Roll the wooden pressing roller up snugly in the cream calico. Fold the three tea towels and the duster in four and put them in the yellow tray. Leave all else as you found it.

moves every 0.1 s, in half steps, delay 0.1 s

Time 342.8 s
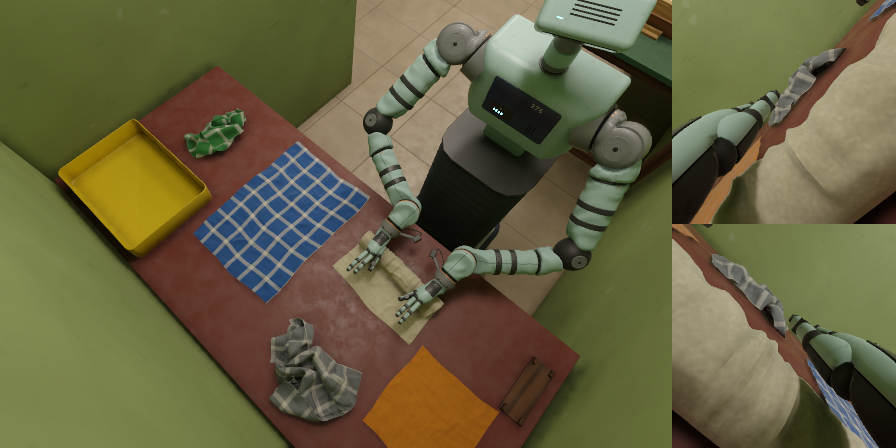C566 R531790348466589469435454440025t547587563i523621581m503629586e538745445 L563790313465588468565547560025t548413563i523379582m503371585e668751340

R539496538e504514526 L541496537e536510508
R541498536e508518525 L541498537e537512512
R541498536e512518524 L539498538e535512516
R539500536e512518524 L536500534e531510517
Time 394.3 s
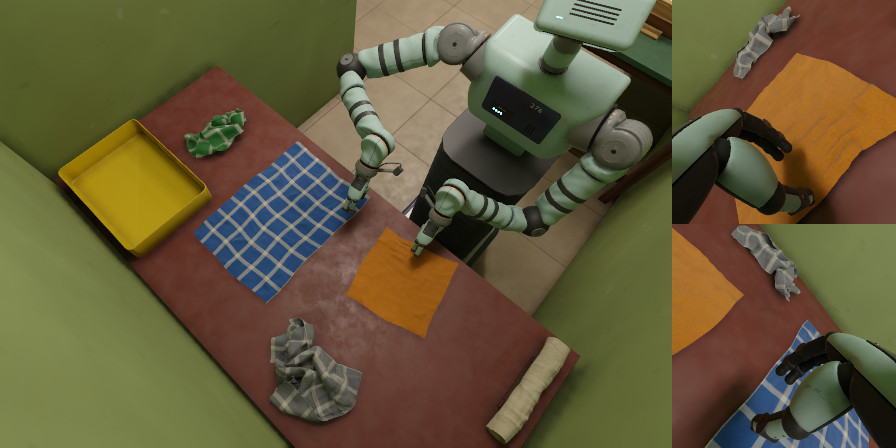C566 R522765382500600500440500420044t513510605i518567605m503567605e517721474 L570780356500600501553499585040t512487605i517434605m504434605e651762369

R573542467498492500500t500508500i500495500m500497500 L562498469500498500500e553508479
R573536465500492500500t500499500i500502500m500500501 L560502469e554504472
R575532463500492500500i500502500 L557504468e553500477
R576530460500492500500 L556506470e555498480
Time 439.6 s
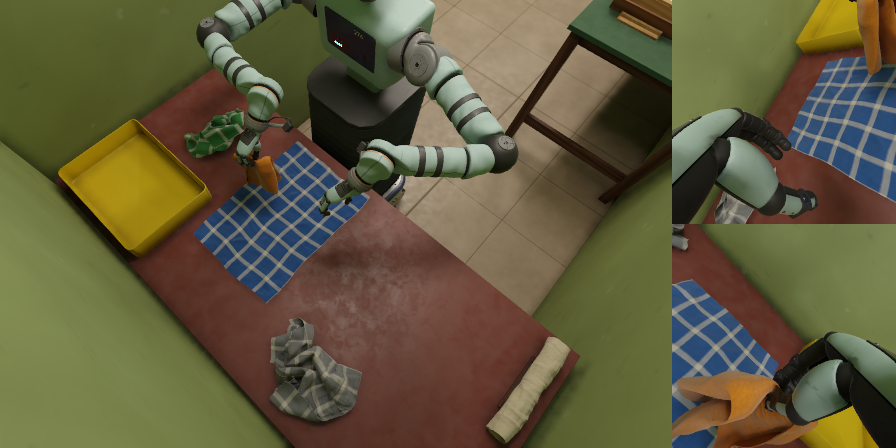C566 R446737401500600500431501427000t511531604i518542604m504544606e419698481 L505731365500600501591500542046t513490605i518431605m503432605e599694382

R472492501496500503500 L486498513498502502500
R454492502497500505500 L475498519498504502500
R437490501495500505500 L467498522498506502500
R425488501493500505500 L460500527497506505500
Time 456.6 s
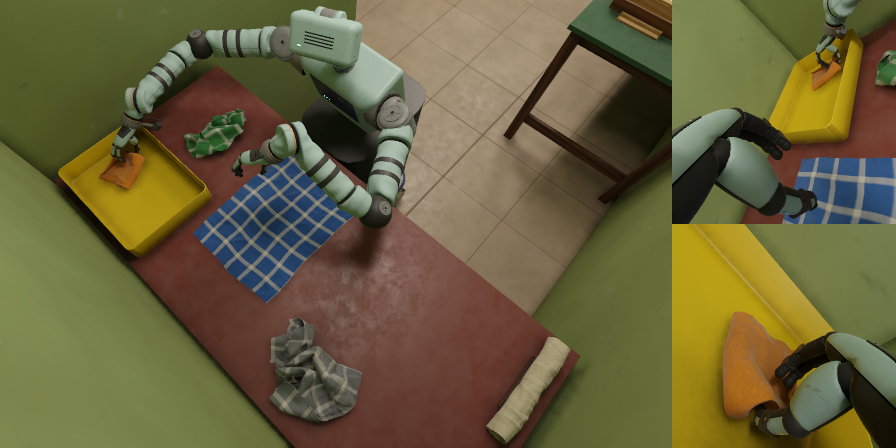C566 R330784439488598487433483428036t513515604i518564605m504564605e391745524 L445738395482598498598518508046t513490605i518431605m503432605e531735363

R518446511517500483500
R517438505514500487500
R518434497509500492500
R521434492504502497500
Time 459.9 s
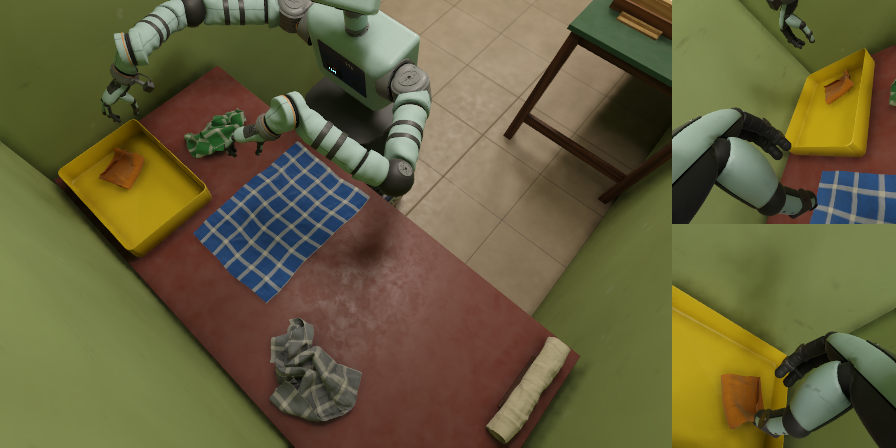C566 R359720429499600499411499455036t513515604i518564605m504564605e399699510 L446713395482598497598518508046t513490605i518431605m503432605e540700370

R500462498500500500500e515468483 L500462498502500500500e506456513
R500472500e516474485 L502470498e506462511
R502484500502500500500e512484486 L500484500e504474510
R502496500e506500487 Le501490504
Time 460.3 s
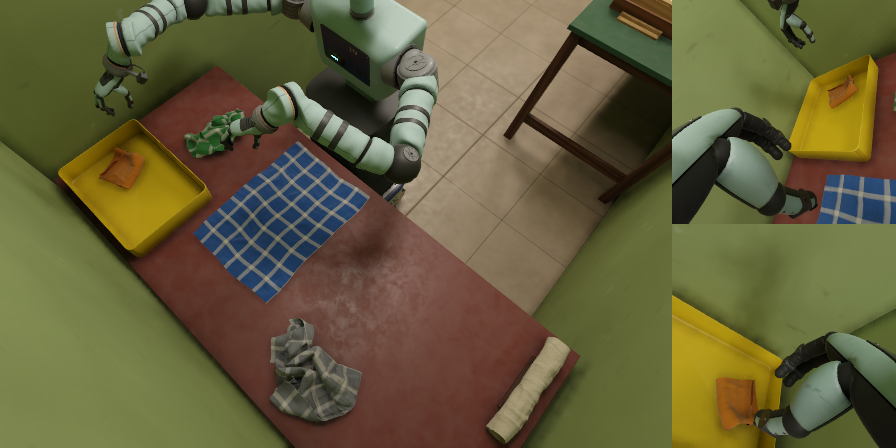C566 R358713429500600499411499455036t513515604i518564605m504564605e402691508 L446705395483598498598517508046t513490605i518431605m503432605e543689374

R500500500500500500500 L500500500
hold
hold
hold
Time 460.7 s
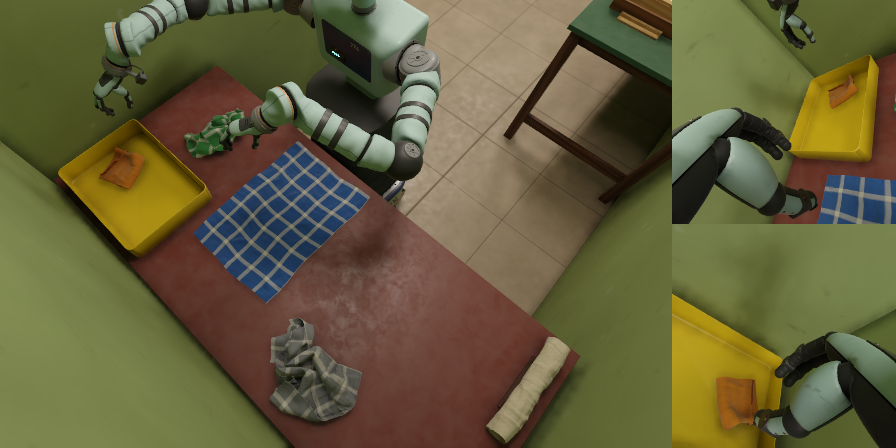C566 R358714428500600500411500455036t513515604i518564605m504564605e402692507 L445706394483598499598517508046t513490605i518431605m503432605e543689373

B499501499
B497507494
B493518486
B489529478
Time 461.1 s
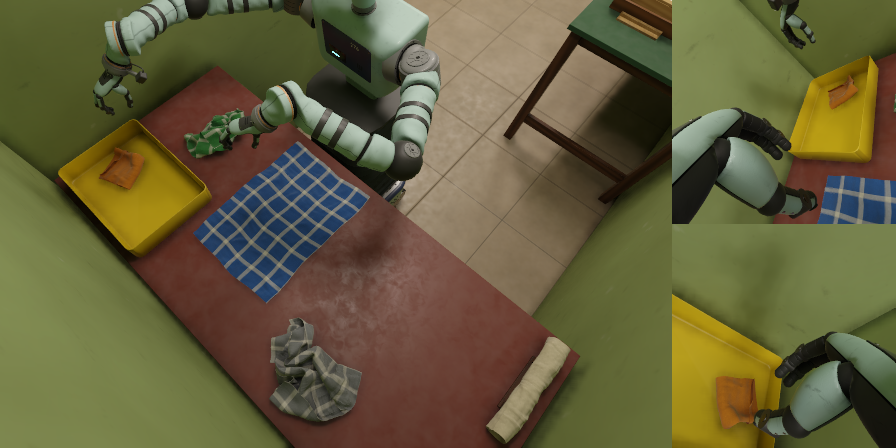C566 R358714430500600500410500456036t513515604i518564605m504564605e404692508 L445706395483599498598517507046t513490605i518431605m503432605e543689373

B486539471
B483548464
B480554459
B479557456
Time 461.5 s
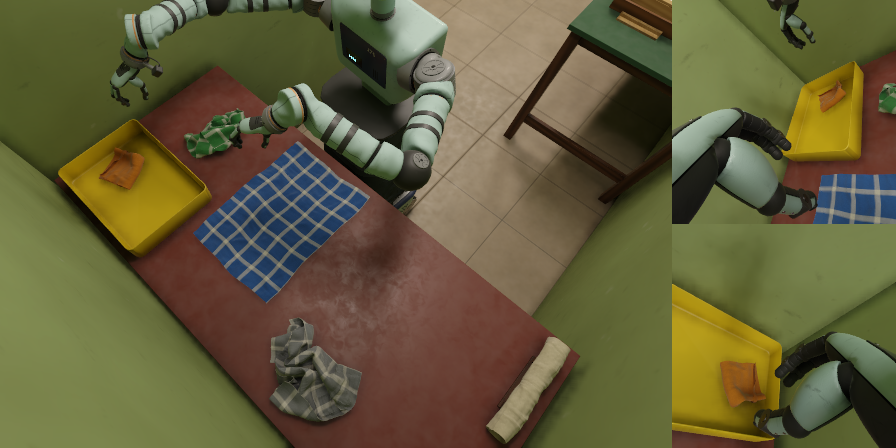C566 R372713439500600500406500465036t513515604i518564605m504564605e428691513 L455706395482598500598518497046t513490605i518431605m503432605e550689362

B479559455
B479560455
R502498498 B480557457
B481552460
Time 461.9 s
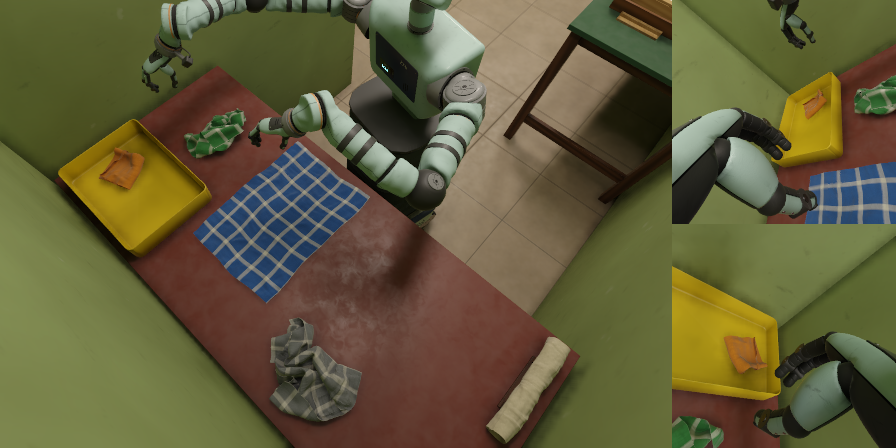C566 R387713449500600500403500477036t513515604i518564605m504564605e449692515 L464706395483598502597517485046t513490605i518431605m503432605e554689352

B483545466
B487536472
B490526479
B494516488
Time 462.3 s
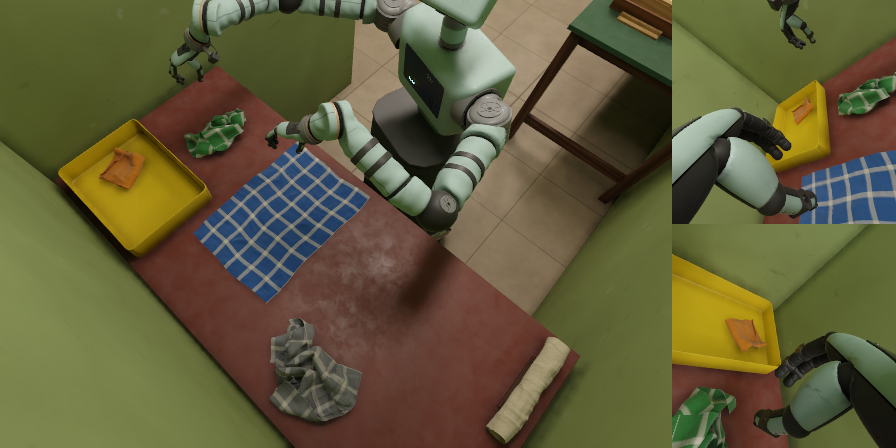C566 R403713455499600500401499488036t513515604i518564605m504564605e471692514 L474706393483598505595518475046t513490605i518431605m503432605e558689342

hold
hold
hold
hold
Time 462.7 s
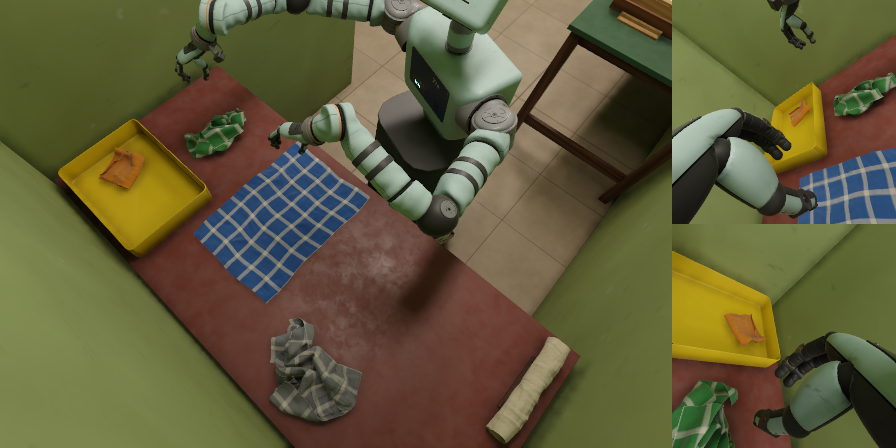C566 R405713456500600500401500490036t513515604i518564605m504564605e475692514 L475706393483598505595518473046t513490605i518431605m503432605e558689339

hold
hold
hold
hold
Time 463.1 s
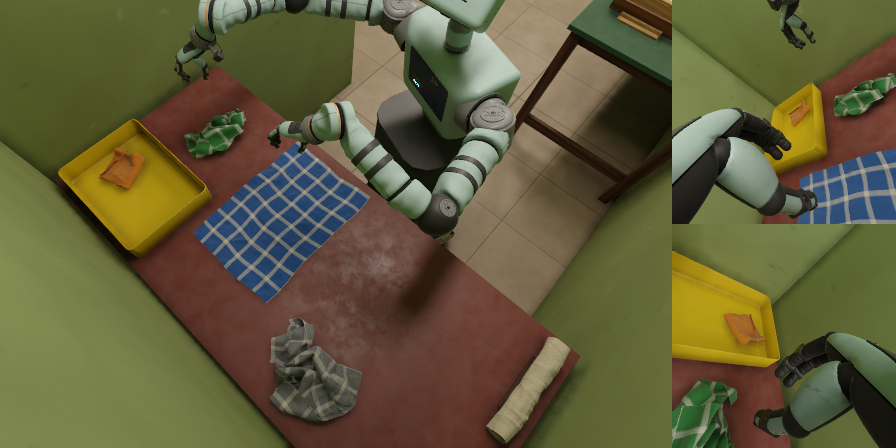C566 R406713456500600500401500490036t513515604i518564605m504564605e475692514 L475706394483598505595518473046t513490605i518431605m503432605e558689339

hold
hold
R509504492500496500500t500496500i500504500m500504500 L505508495500496500500
R515514481500492500500t500495500i500505500m500505500 L510522488500490498500
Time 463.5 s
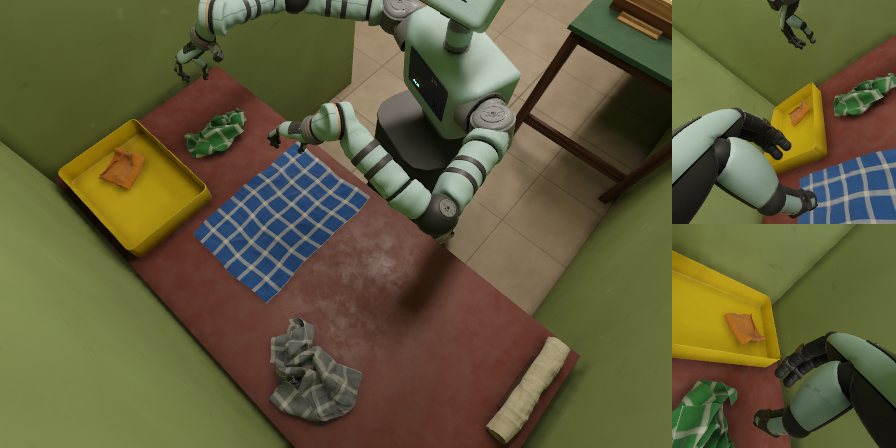C566 R405713456500600500401500490036t513515604i518564605m504564605e475692514 L475706394483598505595517473046t513490605i518431605m503432605e558689339

R521524468500490500500 L513538480499484496500
R525534459500486500500 L513550471499478496500
R530544452500482500500 L515560467499472496500
R533548447500480500500 L517566467499470494500
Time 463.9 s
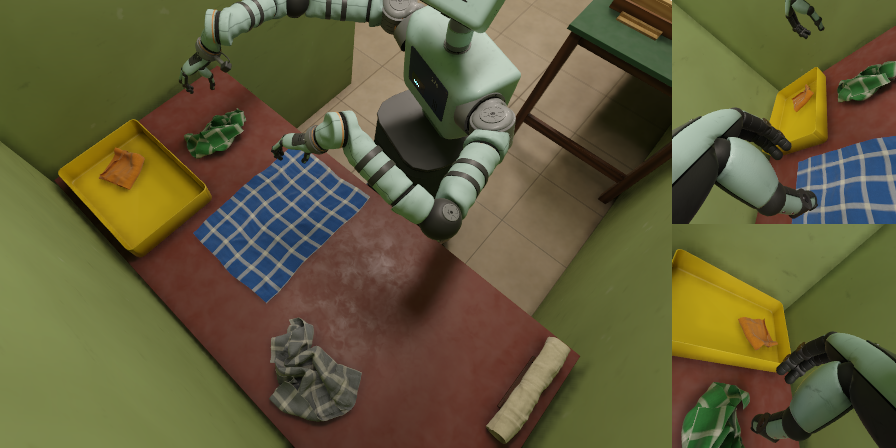C566 R409719450500600500402500482045t513510604i518568605m504568605e475695513 L477714389485599502598515484046t513490605i518431605m503432605e561692337

R534550449500478500500 L517568467499470494500
R534552449498478500500 L517568467499468494500
R534554451498480500500 L515566469501468494500
R532554452500480500500 L513564471501470496500
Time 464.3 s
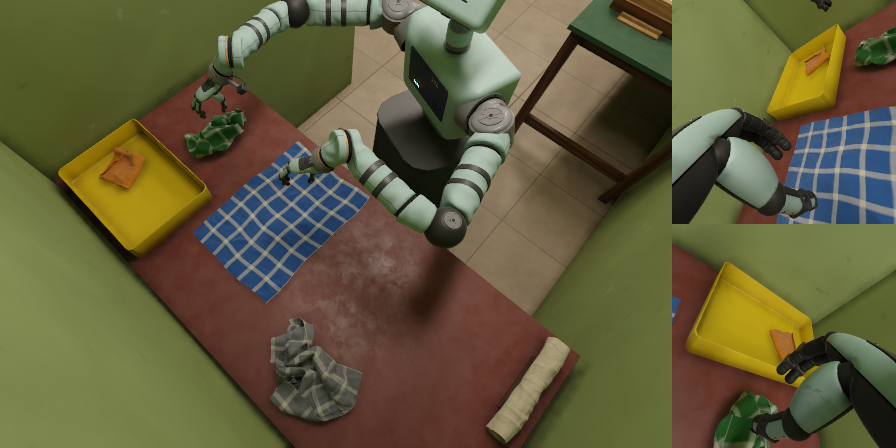C566 R416731438500600500406500466046t513510604i518569605m504569605e474702511 L480730381489599499599511508046t513490605i518431605m503432605e565697335

R531552454500480500500 L511560472501470496500
R533552456500480500500 L511556472501470494500
R533550458500480500500 L510554474501468494500
R532550460498480498500 L510552476501468496500
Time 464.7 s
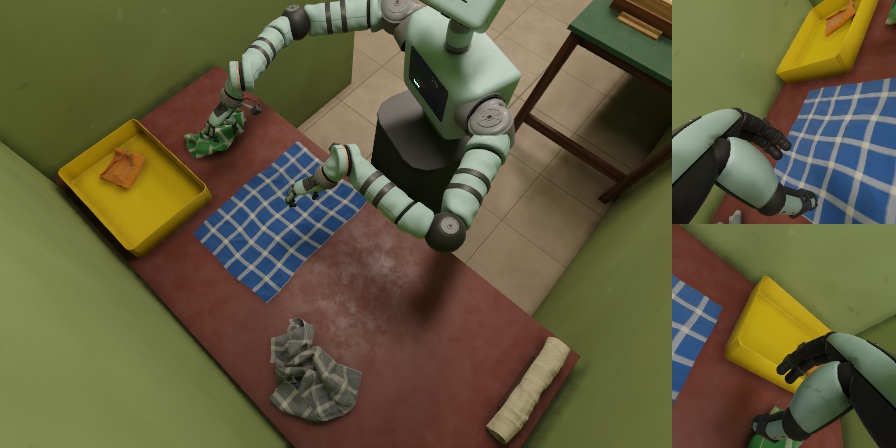C566 R423744428499600501412500452046t513510604i518569605m504569605e475709506 L483744375493600499595507531046t513490605i518431605m503432605e566702334

R530552460498480500500 L510550476501470496500
R530556462500480500500 L510552476503470495500
R530560462500480500500 L506556477501470496500
R528566465500482500500 L506564479501470496500
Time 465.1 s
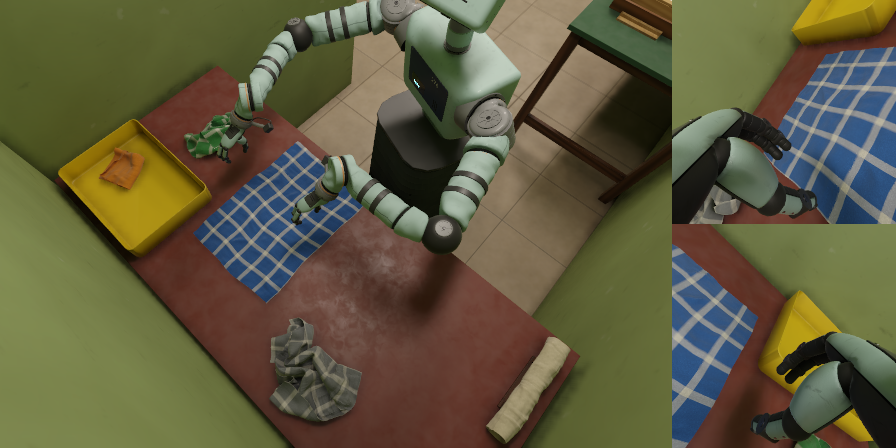C566 R429757418500600500421500439046t513510604i518569605m504569605e477717502 L484757369497600500585502553046t513490605i518431605m503432605e565708335

R525570467498482500500 L505570483502470498500
R521574472498484500500 L505574485500474498500
R515570481500488500500 L503570491498482500500
R510564488500492500500 L501564496498488500500
